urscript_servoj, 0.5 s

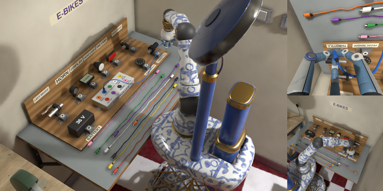R joints 51 30 3 84 -4 54 -100, 425 -425 141, 11 -17 -98, 59 80 -7, 9, tips 0 -14 145, 11 7 145, -9 5 144. Torso joints 505. Base. Camera -337 1016 1387, 38 -58 -72, -84 -54 -1
servoj([0.8829, 0.5268, 0.0490, 1.4723, -0.0671, 0.9408, -1.7537])
rq_move(240)
set_thumb([0.000, -0.014, 0.145])
set_index([0.011, 0.007, 0.145])
set_middle([-0.009, 0.005, 0.144])
set_torso([0.505])
set_base([0.000, 0.000, 0.0000])

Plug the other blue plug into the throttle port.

servoj([0.8696, 0.6402, -0.0017, 1.2460, 0.1237, 1.0713, -1.3266])
rq_move(255)
set_thumb([0.000, -0.002, 0.138])
set_index([-0.008, -0.004, 0.132])
set_middle([0.008, -0.003, 0.134])
